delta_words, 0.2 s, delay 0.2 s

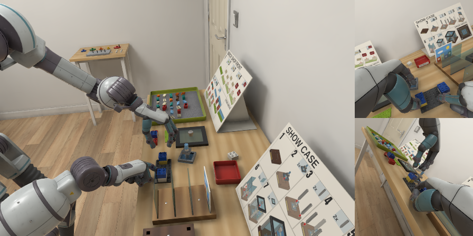R -177 690 658, 26 96 9, 74 -26 61, 0, tips 45 95 117, 40 135 150, 7 50 80. L -113 590 792, 6 98 -20, -100 6 -2, 44, tips 21 -26 154, 30 -90 155, 5 -90 154. Camera 690, -4 52 85, 100 8 0

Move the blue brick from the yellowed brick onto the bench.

R left 2 down 16 near 3 tipnear 3 tipleft 3t500500500i500485505m500500500 L right 1 down 18 near 5 tipaway 0 close 1t500500500i500500500m500499500
